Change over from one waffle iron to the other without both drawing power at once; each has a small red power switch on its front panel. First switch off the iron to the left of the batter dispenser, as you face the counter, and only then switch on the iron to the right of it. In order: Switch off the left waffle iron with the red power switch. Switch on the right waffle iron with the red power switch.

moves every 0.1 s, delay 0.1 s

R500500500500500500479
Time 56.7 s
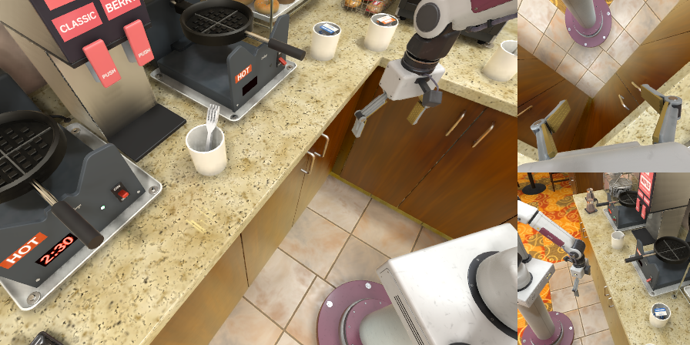C555 R580626370500600500404500472144

R495499498501499501500
R487499494502497503460
R473497488504495505460
R459496481506492508460
R446495475508490511462
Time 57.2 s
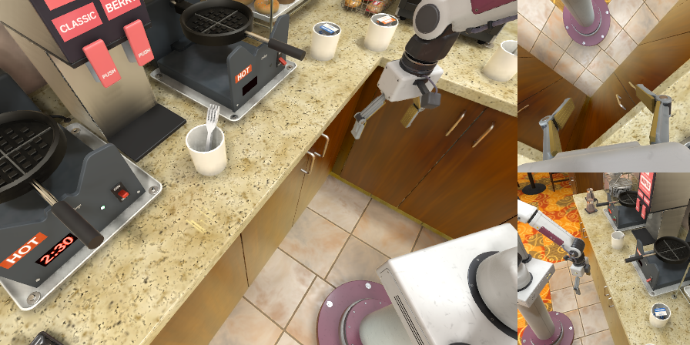C555 R576626369498600502405498470117

R438494471509488513460
R434493469509488514472
R433493467509487514476
R432492467510487515500
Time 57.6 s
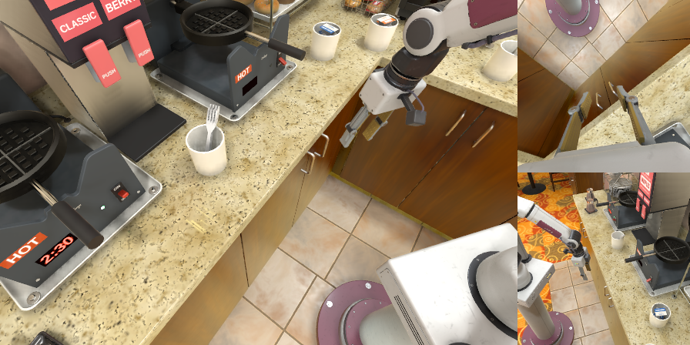C555 R559624361486598510409491459058

R432492466510487515470
R432491466511487515500
R432491466510487515477
R432491465511487515500
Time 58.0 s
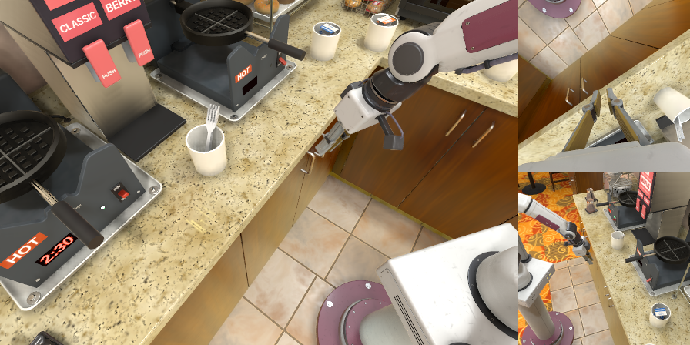C555 R538622351470594518418484446015

R431490465511487514500
R432490464511488514500
R432490464511488514500
R433490463511488514500
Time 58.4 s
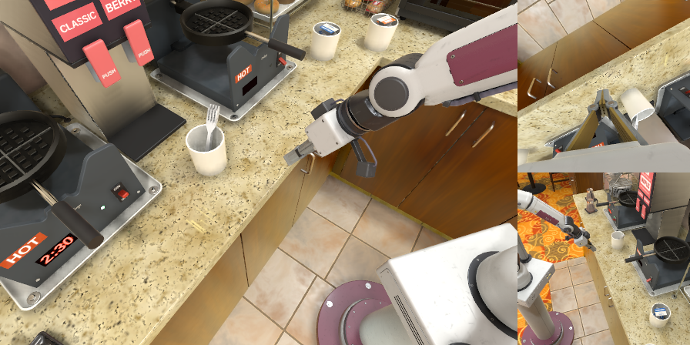C555 R517619340454586523429480433000

R433489463512489513500
R433488463513489512500
R432487462513490512500
R431487462514490512500
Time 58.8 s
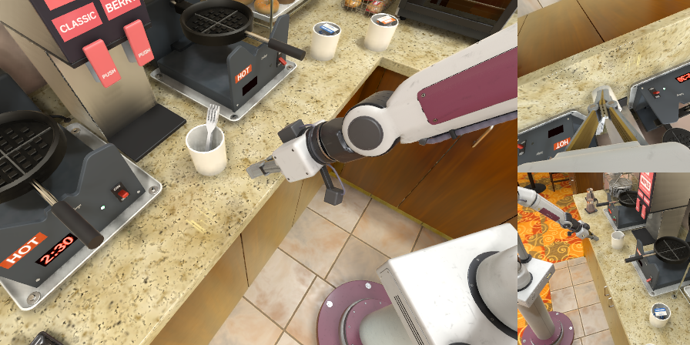C555 R497616330440575527440480422000

R431487463514491512500
R432488466515491512500
R434490470515492512500
R441493477514494510500
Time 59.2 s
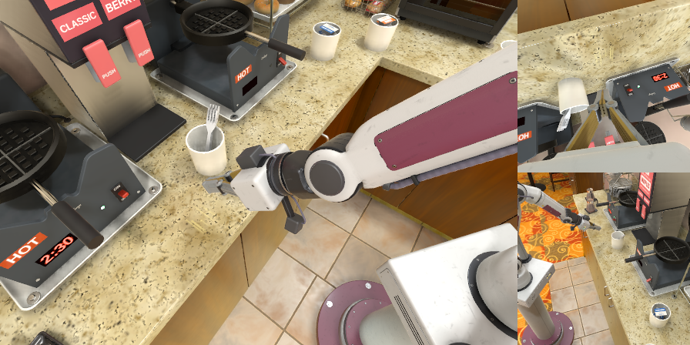C555 R475613319429563531450486414000

R451495485512496509500
R466497492508497506500
R481499497
R492499499502499502500
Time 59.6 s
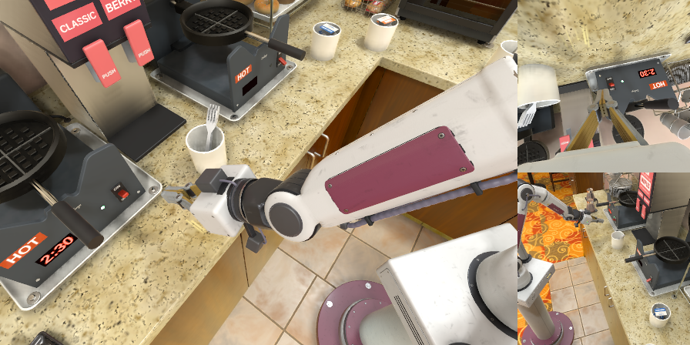C555 R459611313422551535456494410000

R497500500
R499500500
hold
R499500500
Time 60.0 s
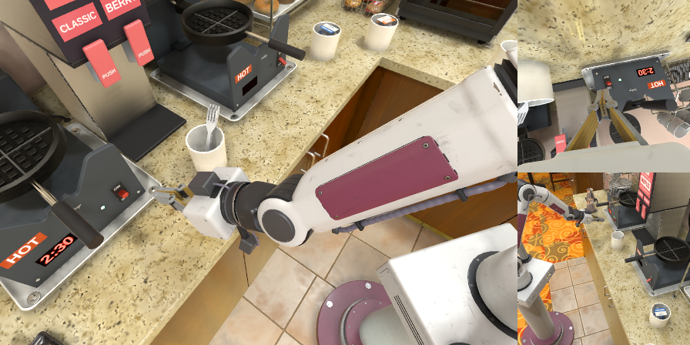C555 R457611313421550535457495410000

R494501501501500500500
R487502503503500500500
R476503505504500500500
R468504506505501500500
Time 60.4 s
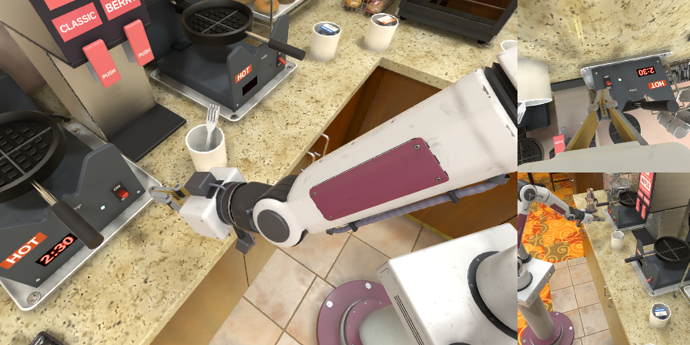C555 R455611313421549536457496410000

R460504507504501501500
R457505507503501501500
R459505507502500502500
R463505506502500502500
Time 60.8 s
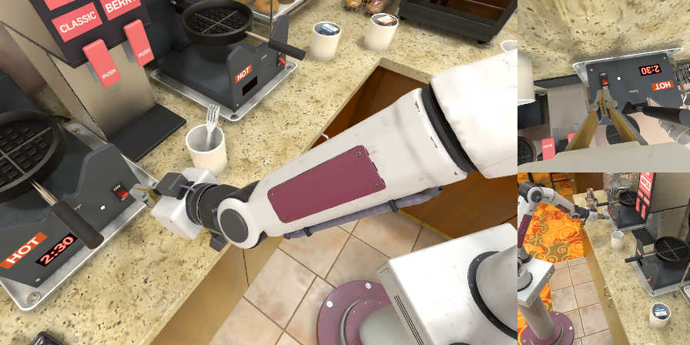C555 R443613315421547539456500410000

R472508507
R479511507
R488514506
R494516504
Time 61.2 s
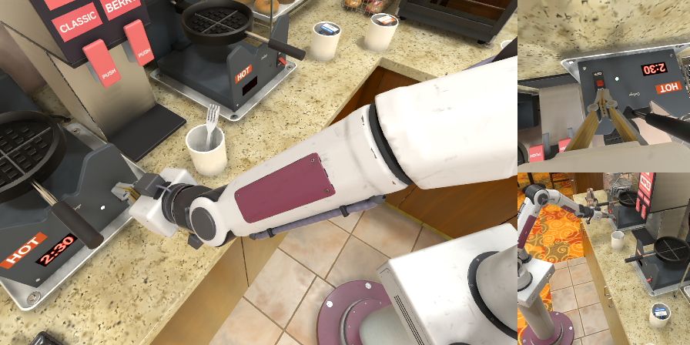C555 R434615318420546539456500410000

R499517501
R501515500
R502514500
R501508500
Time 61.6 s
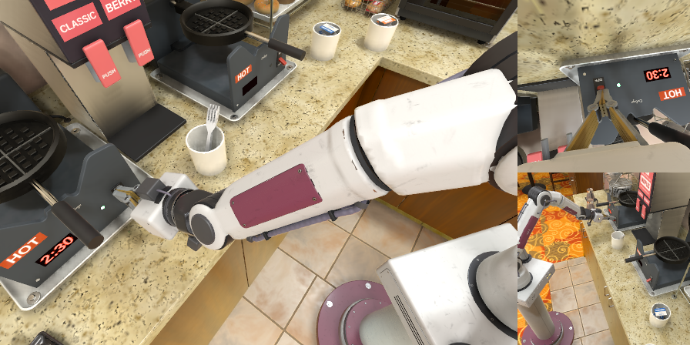C555 R433620318420545539456500410000

hold
hold
R508496499
R518491499
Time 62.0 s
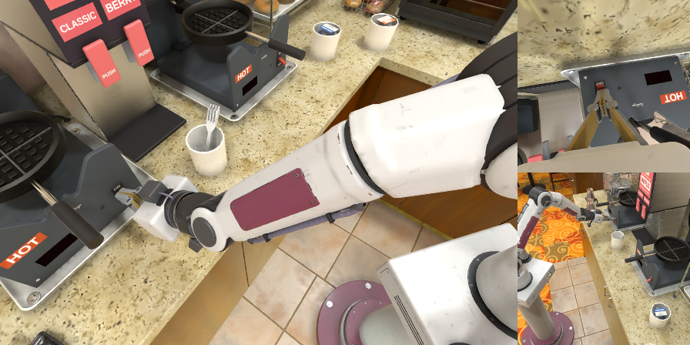C555 R433621318420545539456500410000

R531481502500500501500
R541472508
R548463516501500503500
R551458523501500503500
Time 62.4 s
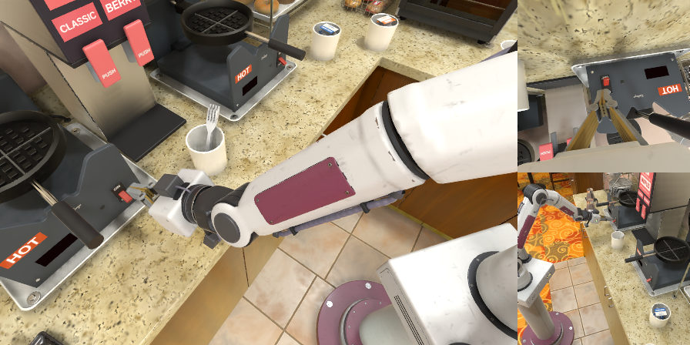C555 R442615319419544539456500410000

R552457528502500504500
R552457533502501504500
R553462538502502504500
R553466542
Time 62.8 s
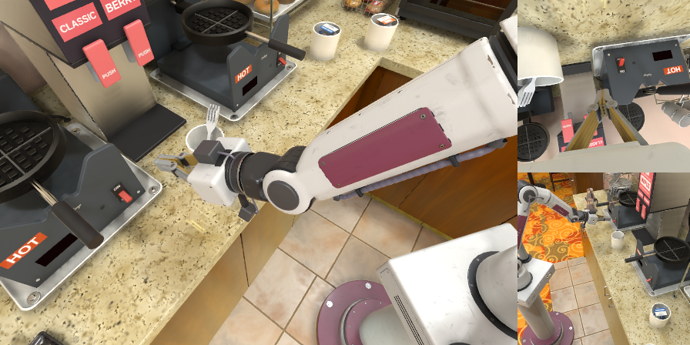C555 R459602327418540540456500410000

R554474546502503502500
R554481549502504501500
R554491552502505501500
R553499554502505500500
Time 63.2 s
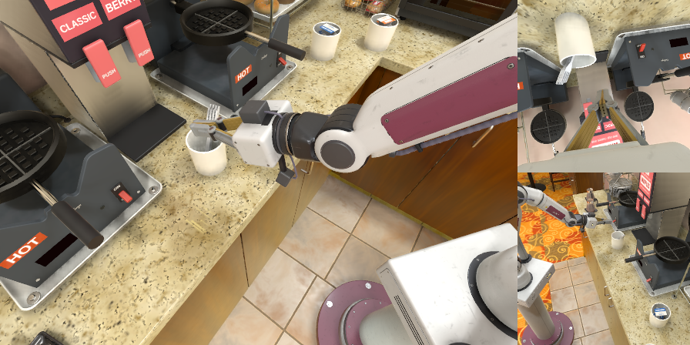C555 R475594342418537543454500411000

R551508554502505499500
R550515555501505498500
R548521555501505498500
R547526555500505497500
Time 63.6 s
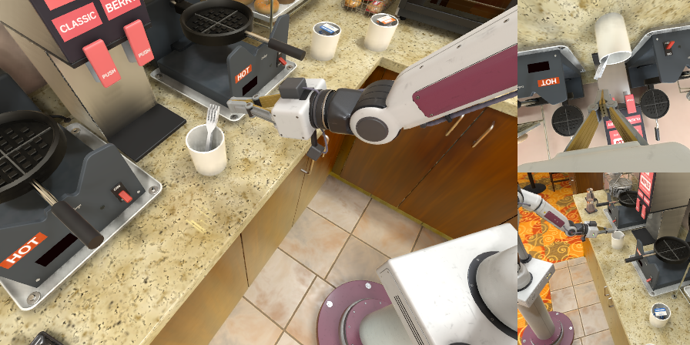C555 R491596358420537547449502414000

R545530554500505497500
R544532553499504497500
R543534553499504498500
R542534553499503498500
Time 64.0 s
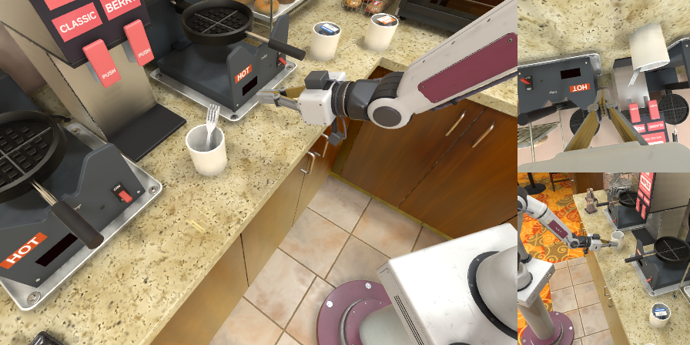C555 R506605375423540551446503416000

R541533554498503499500
R541532556498503499500
R539529559498503499500
R537526561499503499500
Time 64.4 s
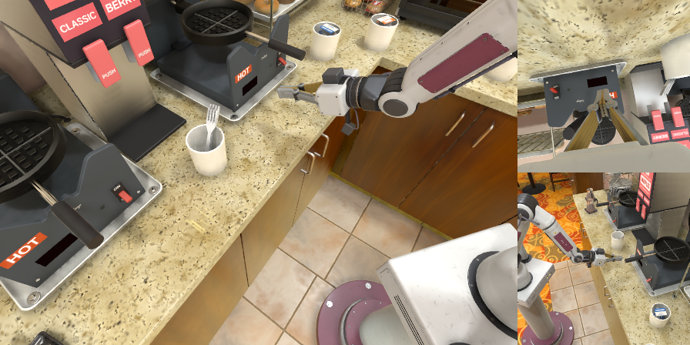C555 R518615392425542552444502417000

R532520561500503499500
R527516559
R520511551
R513508541
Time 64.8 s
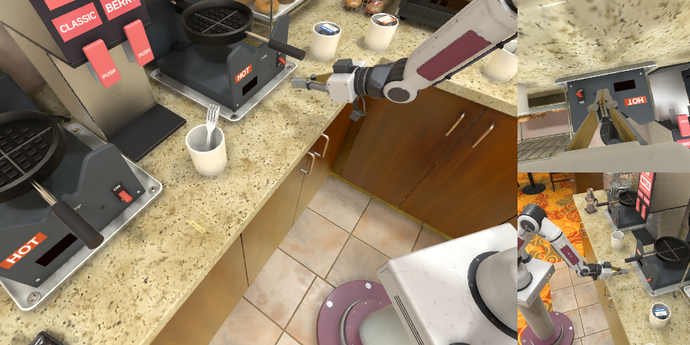C555 R528622411427542553442502419000

R507504526
hold
R501500505501501500500
hold
